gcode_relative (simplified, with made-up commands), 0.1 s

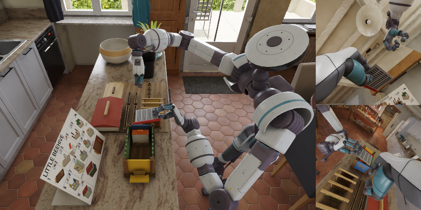R 664 -249 1257, 0 0 -100, 17 99 0, 9, tips 24 37 133, 26 79 135, 9 54 93. L 596 -54 1194, 99 10 5, 4 8 -100, 0, tips 22 -45 153, 30 -64 154, 6 -64 155. Base. Camera 712 767 1986, -12 -74 -66, -99 14 2

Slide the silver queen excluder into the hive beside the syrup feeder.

T2 G91 G1 X1.9 Y3.2 Z-0.7 A4.3 B-0.7 C0.1 S0.2
